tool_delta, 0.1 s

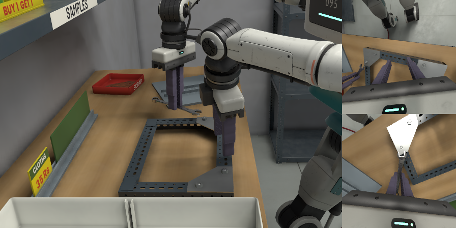R -18 414 993, -5 100 2, -65 -2 -76, 13. L 89 411 759, 4 95 30, 16 29 -94, 56. Base. Camera 478, -3 41 91, 100 7 0

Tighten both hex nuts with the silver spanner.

R500500500500500500487 L496512497503502458500
